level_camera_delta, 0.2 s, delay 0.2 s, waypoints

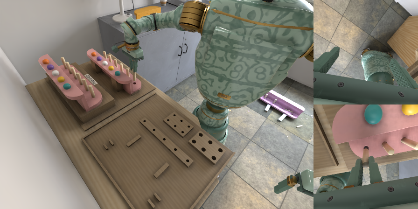R -99 510 720, 0 100 -1, -69 0 72, 14. L 453 527 120, 0 100 0, -91 0 42, 110. Base. Camera 638, 3 74 68, 100 -5 0

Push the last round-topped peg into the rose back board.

R499511501500500500486 L500500501 B500500500
